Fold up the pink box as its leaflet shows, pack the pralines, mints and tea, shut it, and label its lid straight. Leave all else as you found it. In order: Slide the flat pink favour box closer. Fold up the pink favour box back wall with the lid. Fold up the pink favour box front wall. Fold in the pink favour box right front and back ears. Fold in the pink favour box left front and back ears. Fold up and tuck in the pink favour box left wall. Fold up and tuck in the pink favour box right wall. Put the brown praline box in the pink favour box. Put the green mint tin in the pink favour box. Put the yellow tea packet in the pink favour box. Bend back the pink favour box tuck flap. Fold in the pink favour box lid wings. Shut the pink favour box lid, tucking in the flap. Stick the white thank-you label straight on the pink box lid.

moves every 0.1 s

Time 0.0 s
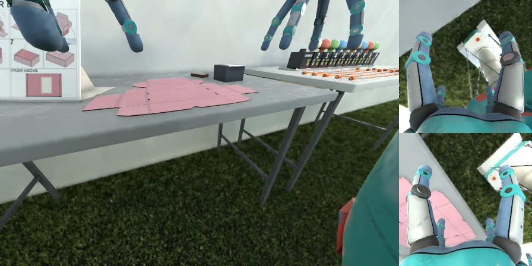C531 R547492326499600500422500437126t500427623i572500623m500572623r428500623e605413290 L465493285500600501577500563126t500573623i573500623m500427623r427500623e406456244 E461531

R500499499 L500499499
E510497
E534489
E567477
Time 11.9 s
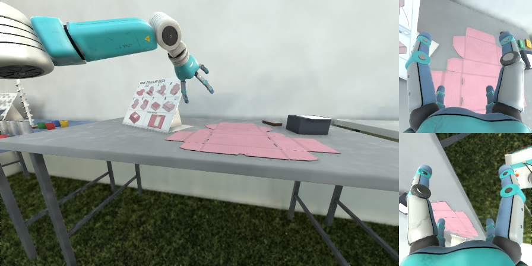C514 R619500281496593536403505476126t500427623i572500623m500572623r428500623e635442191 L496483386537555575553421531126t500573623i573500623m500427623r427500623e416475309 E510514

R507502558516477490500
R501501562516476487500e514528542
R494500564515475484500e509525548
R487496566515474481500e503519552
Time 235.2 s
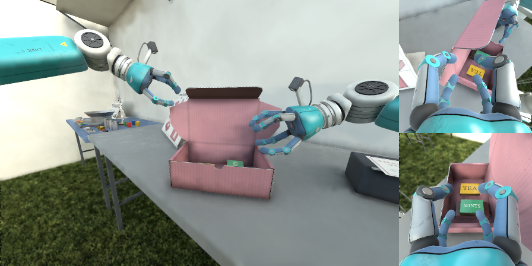C514 R537519328410539519541565564058t500465623i535500623m500536623r463500623e614513253 L477495350585550517550435443042t500528623i528500623m500472623r472500623e383488291 E510514

R537477508499508495500t500505500i489500500m500488500r512500500 L480508514501503505500t500492497i488500496m500512496r512500496
R541479508499510494500t500505500i495500500m500495500r505500500 L482509517501504505500t500498500i498500500m500502500r503500500
R543481508498510492500t500503500i496500500m500495500r506500500 L483509517501504506500t500494498i491500497m500509497r510500497
R543482511497510491500t500505499i496500499m500496499r505500499 L484509516501504506500t500502502i503500502m500497502r497500502
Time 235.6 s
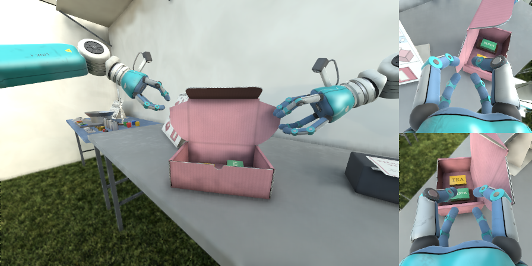C514 R554510332417548530555561556041t500473623i527500623m500527623r472500623e622504251 L469499357582556513552440439031t500523622i522500622m500478622r478500622e385488292 E510514

R538485520496510491500t500510496i486500495m500487495r514500495 L490509514501505504500r497500501
R529489527496509491500t500503499i496500499m500496499r504500499 L497509510501505503500
R513495528496504492500t500498501i502500501m500502501r498500501 L501509509502505503500
R499499523497499494500 L501508507502505502500
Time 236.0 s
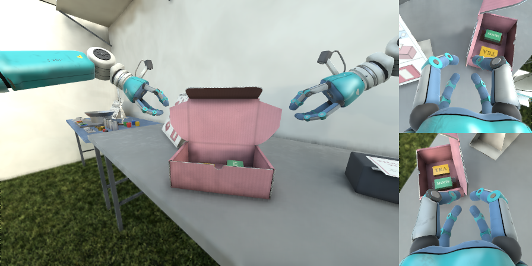C514 R567506343428559535569557546029t500478622i520500621m500521621r480500622e622494256 L467504363579561508550444434035t500525623i524500623m500476623r476500623e390488296 E510514

R494501513i505500502 L500505504
L500500501500501500500
hold
hold
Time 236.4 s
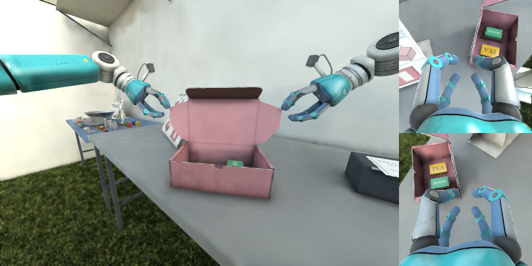C514 R566507346429562533569555546036t500475623i524500623m500525623r476500623e618492260 L467505364579561506548444433035t500525623i524500623m500476623r476500623e392488297 E510514

R489504499501495500500t500504500i496500500m500497500r504500500 L512504495501505500500t500495500i496500500m500504500r504500500
R478509499502491500500t500505500i495500500m500496500r505500500 L525508491501510500500t500494500i495500500m500505500
R474510501501491500500t500505500i495500500r505500500 L528510492501510500500t500494500i495500500m500505500r505500500
R478507502500493500500t500505500i494500500m500496500r505500500 L522508495501507500500t500494500i495500500m500505500r505500500
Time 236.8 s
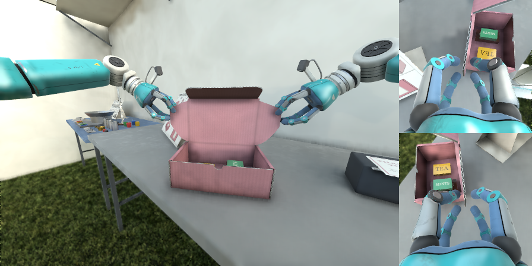C514 R558511346426561527565555553029t500480623i521500623m500522623r480500623e614494263 L475508361579561499541445427026t500519623i521500623m500480623r479500623e398490299 E510514

R486504500t500505500i494500500m500496500r505500500 L512504496t500494500i495500500m500505500r505500500
R494501497501501500500t500505500i494500500m500496500r505500500 L505500495500500500500t500494500i495500500m500505500r505500500
R497499492501510500500t500505500i494500500m500496500r505500500 L501499492500491500500t500494500i494500500m500506500r505500500
R496499489500519500500t500505500i494500500m500496500r506500500 L500499488500481500500t500494500i494500500m500501500r505500500
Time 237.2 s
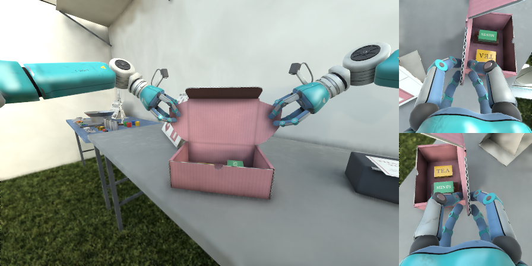C514 R554512346427561530566554552019t500486623i515500624m500518623r485500623e614495262 L479510359579561501543445428015t500512624i515500623m500484624r484500623e397491299 E510514

R494499487500525500500t500505500i494500499m500496500r506500500 L500499485500475500500i494500500r505500500
R493499487500528500500i497500499m500499500e519502480 L502498485500472500500t500499500i495500500r505500500e468489484
R492500488500528501500t500506496i489500493m500489494r511500493 L504499487500472500500t500498499i498500499m500504498r502500499
R491500490500527501500t500513491i479500486m500479487r519500486 L505499487500473499500t500490494i486500492m500517492r512500493
